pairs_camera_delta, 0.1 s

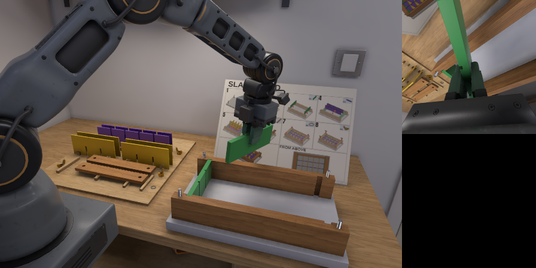R 134 8 725, -6 90 43, 69 35 -64, 12. Base. Camera 463, 1 -92 -39

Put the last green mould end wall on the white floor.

position x=+40 y=+20 z=-33 rotation rx=-0.4 ry=-6.7 rz=-3.9 grip=-11
